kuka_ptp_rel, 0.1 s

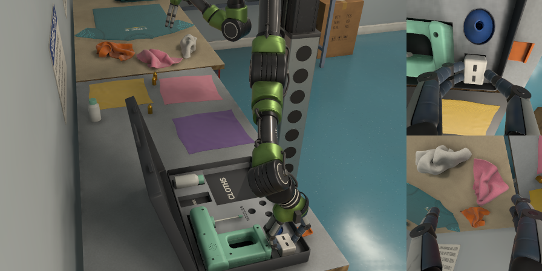R joints 48 -12 133 -38 -81 -120, 278 -548 244, 18 -29 -94, 36 91 -21, 126, tips 0 -75 146, 12 74 147, -12 74 147. L joints 72 39 37 -37 -92 -65, 191 778 55, 1 0 -100, -100 -5 -1, 34, tips 0 26 145, 12 -25 146, -12 -25 146. Torso joints 726. Base. Camera 564 1454 884, -18 -81 -56, -98 22 0

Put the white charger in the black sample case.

L: PTP_REL {A1 -0.01, A2 0.05, A3 -0.30, A4 0.00, A5 0.20, A6 0.16}
L: GRIP(19.6)
